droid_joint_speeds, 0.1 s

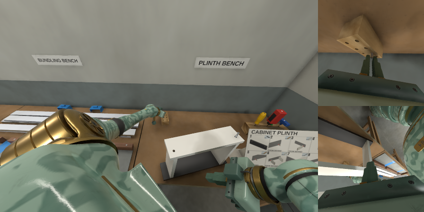R joints 67 27 -76 123 102 -82 10, 295 41 291, -14 56 -82, -97 -24 0, 0. L joints 23 40 -17 57 47 -32 16, 560 540 67, 71 17 -68, -24 97 0, 9. Torso joints 464. Base. Head 48 39. Camera 88 64 692, 52 58 -63, 74 -67 0

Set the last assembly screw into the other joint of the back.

[0.00, 0.00, 0.00, -0.01, 0.00, 0.00, -0.01, 1.00, -0.09, 0.09, 0.10, 0.32, -0.03, -0.27, 0.24, 1.00, 0.000, 0.000, 0.000, 0.00, 0.00, 0.00]
